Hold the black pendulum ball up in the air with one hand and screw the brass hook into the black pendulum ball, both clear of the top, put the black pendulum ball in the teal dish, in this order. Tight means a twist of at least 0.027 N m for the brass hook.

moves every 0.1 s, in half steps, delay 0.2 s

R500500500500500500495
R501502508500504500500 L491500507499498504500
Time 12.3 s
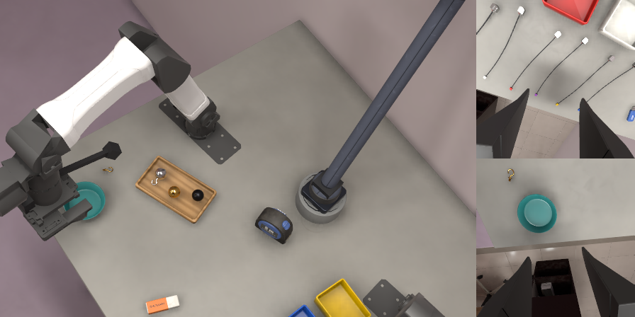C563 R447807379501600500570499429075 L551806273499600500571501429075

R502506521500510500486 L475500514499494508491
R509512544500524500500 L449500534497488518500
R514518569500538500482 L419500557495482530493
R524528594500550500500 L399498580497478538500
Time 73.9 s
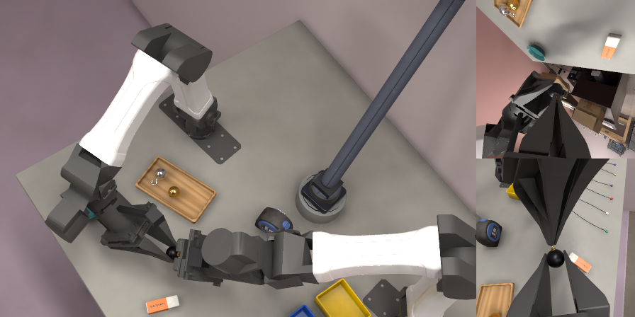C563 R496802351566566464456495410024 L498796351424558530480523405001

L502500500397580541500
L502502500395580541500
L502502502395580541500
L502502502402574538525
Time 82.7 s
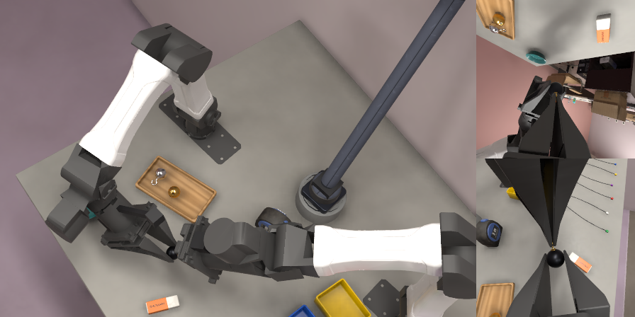C563 R496802351566566464456495410024 L497796351424558530469508405002

hold
L502502498465526512500
L502502498433552525500
L502502498413566533500
L502502498409568535500
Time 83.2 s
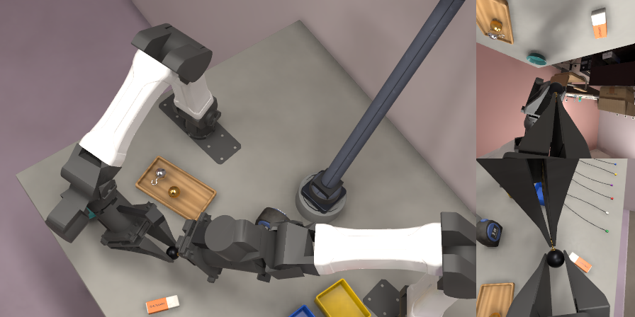C563 R496802351566566464456495410024 L497796352424558530460495409002

L502502498406570536500
L502502498407570534500
L502502500409570535500
L502504498409570535500
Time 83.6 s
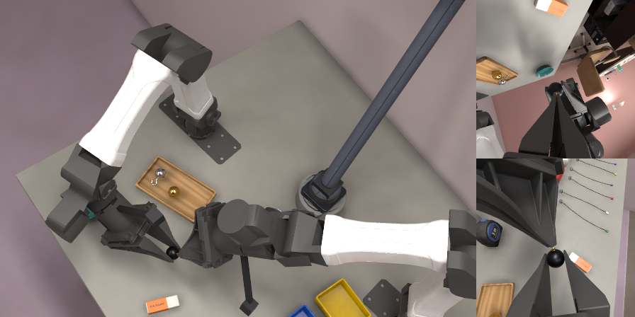C563 R496802351566566464456495410024 L497796351424558530436439454002

L502502498409570535500
L502502498413566533500
L504502501439546524500
hold
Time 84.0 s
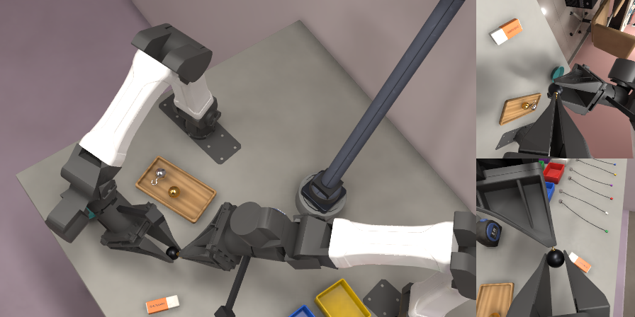C563 R496802351566566464457495410024 L497796351424558531448419525002

L502500500487508504500
hold
L500500500494504501508
L500500500494504501523
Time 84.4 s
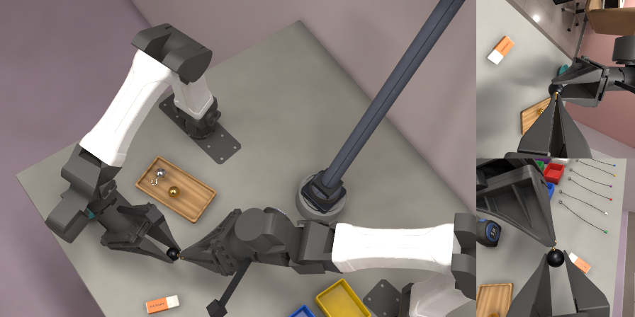C563 R495802351566566464457495410024 L498796351424558530458422546003

hold
hold
hold
L502500498500500500500
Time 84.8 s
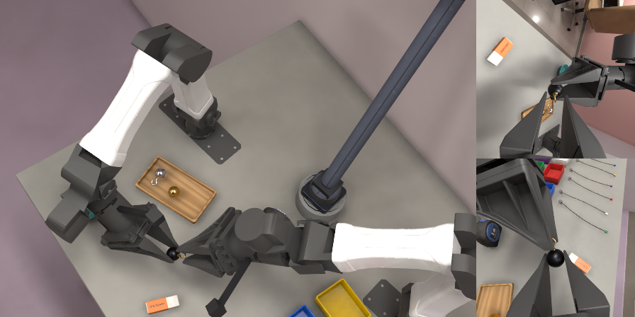C563 R496802351566566464456495410024 L497796352424558530459422548026

L507498497505496497500
L513492496513490494500
L524482490526478488500
R500496500500502498500 L537470484539468485500
R491500505504506501500 L554458479550462480500
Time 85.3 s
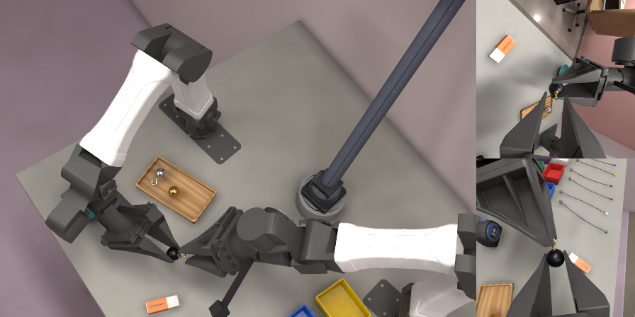C563 R496802351566566464456495410024 L499795351424558530456421542026

R478506512507510505500 L565452475553460477500
R448518528516518515500 L559456478544466481500
R423528543524526525500 L544470483531476487500
R409534557531534530500 L524486492517486493500
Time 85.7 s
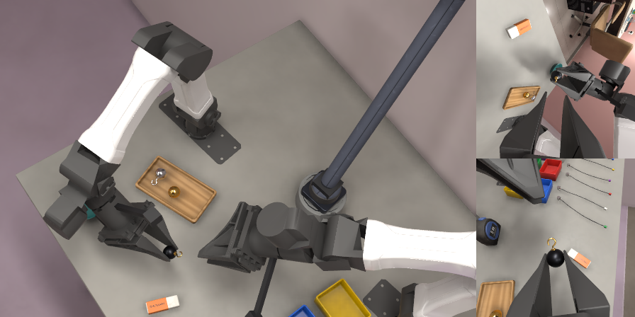C563 R493803352563568463453496412024 L509787347424558530440420504026

R405534569533538530500 L511494498
R401532580535540531500
R401530588535542531500
R404526595537542531500
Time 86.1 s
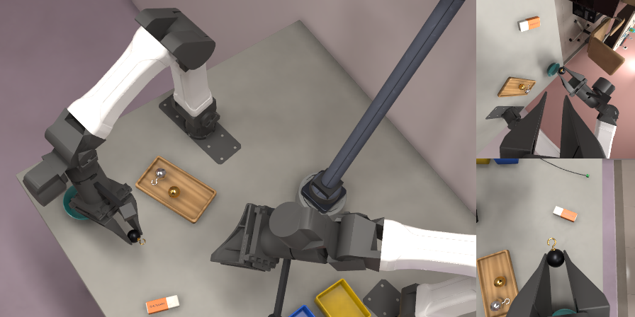C563 R475809363540585467435501424024 L512785345424558530438422491026

R410524596536542529500
R423524592532538524500
R437530584527534521500
R455540561520524516500
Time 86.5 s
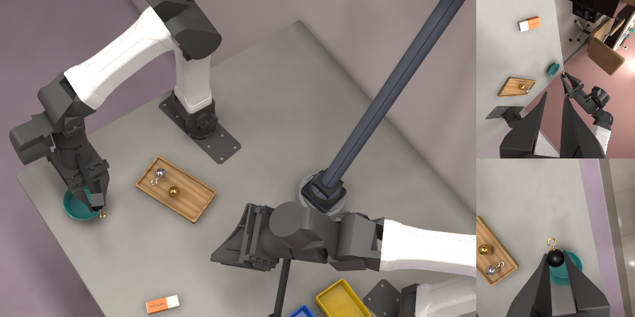C563 R458815380515597482417502445024 L512785346424558530438422491026

R471548538510516510500
R485542518505508505500
R493532507
R498518500
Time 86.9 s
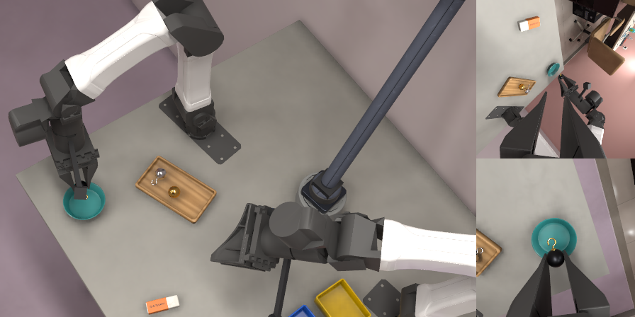C563 R450822391504600492410500457024 L512785346424558530438422491026

hold
R498504500
hold
hold
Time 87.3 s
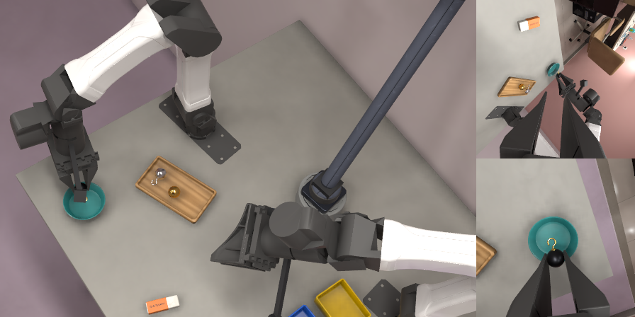C563 R450825391504600492409500458024 L512785346424558530438422491026

R500508498
R501518496
R503530496
R503538496
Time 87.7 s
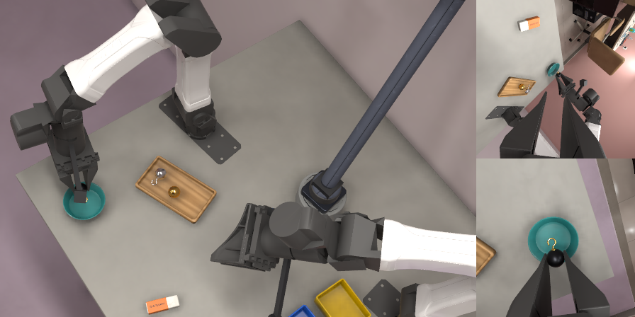C563 R450826391504600492409501458024 L512785346424558530438422491026

R503538496
R503532496
R500522498
R498514500
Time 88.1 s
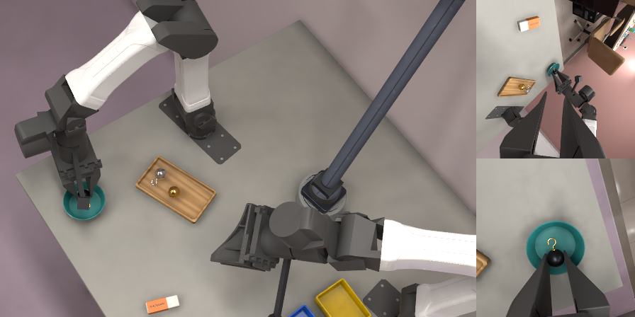C563 R451832391504600492409500458024 L512785346424558530438422491026

hold
hold
hold
R498502500500502500510
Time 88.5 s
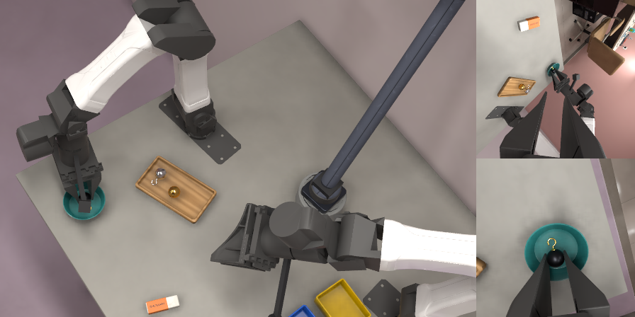C563 R451835391504600492409500458024 L512785346424558530438422491026

hold
hold
R500502498500500502500
R498498498
R498490500
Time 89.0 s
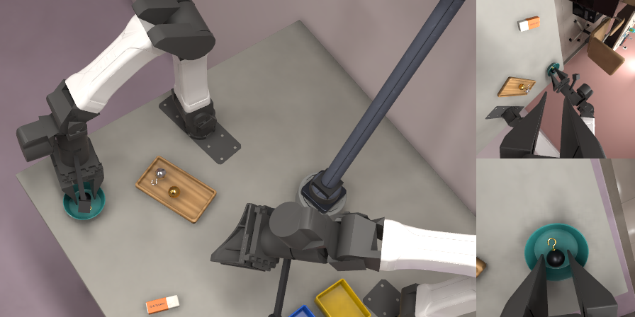C563 R451835391504600492409501458034 L512785346424558530438422491026

R498476500500502500503
R498456500
R498432500500500500511
R500408502
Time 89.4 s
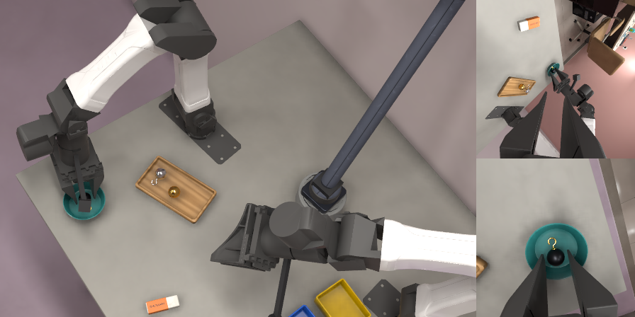C563 R451833390504600492409500458036 L512785346424558530438422491026

R502406502500500500503
R504424501
R504452501
hold
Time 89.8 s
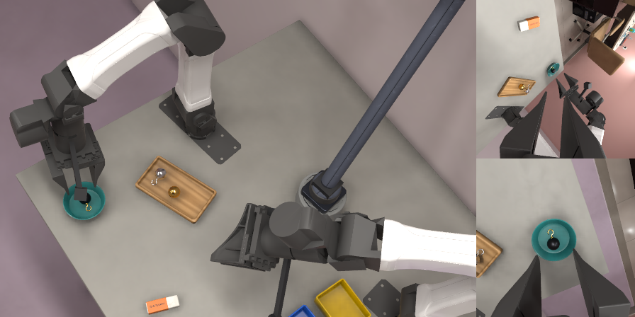C563 R450818390504600492409500458050 L512785346424558530438422491026

hold
hold
hold
hold
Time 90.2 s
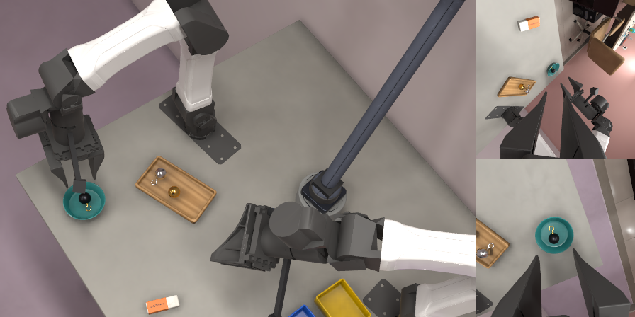C563 R451813391504600492409500458050 L512785346424558530438422491026

hold
hold
hold
hold
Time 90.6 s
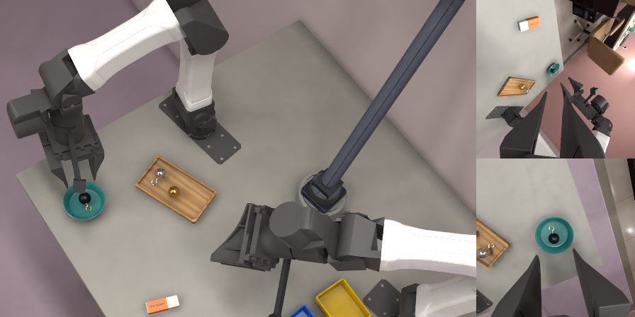C563 R451813391504600492409500458050 L512785346424558530438422491026

hold
hold
hold
hold
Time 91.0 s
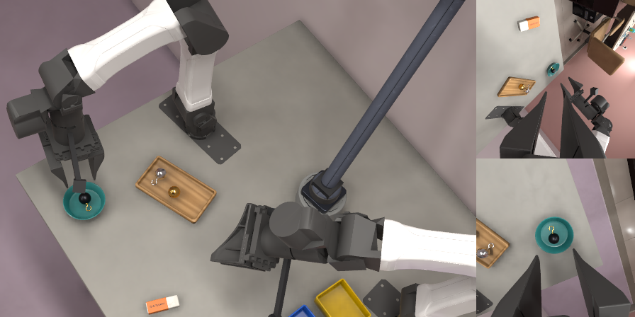C563 R451813391504600492409500458050 L512785346424558530438422491026

done
